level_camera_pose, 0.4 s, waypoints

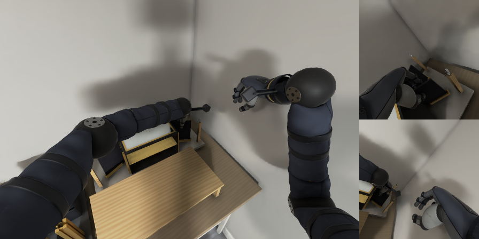R 194 297 426, -6 94 34, -17 -34 92, 18, tips 15 30 124, 24 63 125, 7 63 126, -10 40 66, -21 39 60. L 7 541 597, -2 100 5, 11 6 -99, 10, tips 15 -34 125, 24 -58 126, 6 -59 126, -10 -43 56, -22 -41 51. Base. Head -1 40. Camera 681, 0 65 76, 100 0 0
R549574356494594534483466592018t500500500i500500500m500500500r500500500l500500500 L502635399498600505511506401010t500500500i500500500m500500500r500500500l500500500 B500500500 E500500

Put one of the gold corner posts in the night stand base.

Rm500501500 L502635399498600505511506401017t500503500i500495500m500495500r500503507l501502505
